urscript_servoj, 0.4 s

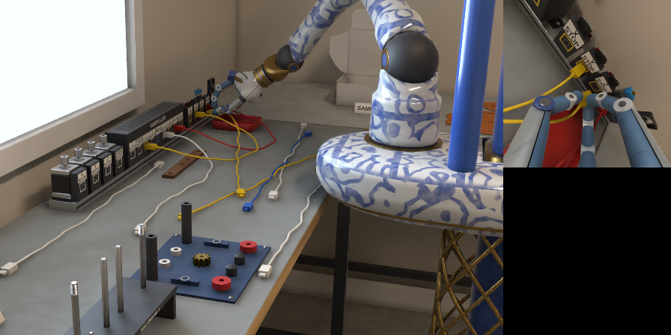R joints 66 57 25 91 -96 -23 107, 596 -383 58, 81 1 -59, 28 -88 37, 9, tips 0 -16 146, 6 4 143, -12 9 146. Torso joints 584. Base. Camera -40 1513 527, 26 -92 -31, -96 -28 2
servoj([1.1584, 1.0026, 0.4346, 1.5839, -1.6794, -0.4058, 1.8676])
rq_move(239)
set_thumb([0.000, -0.016, 0.146])
set_index([0.006, 0.004, 0.143])
set_middle([-0.012, 0.009, 0.146])
set_torso([0.584])
set_base([0.000, 0.000, 0.0000])

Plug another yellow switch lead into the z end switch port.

servoj([1.1989, 1.0585, 0.5087, 1.5578, -1.6306, -0.3959, 1.7695])
rq_move(255)
set_thumb([0.000, -0.010, 0.144])
set_middle([-0.007, 0.003, 0.143])
set_base([0.000, 0.000, -0.0001])
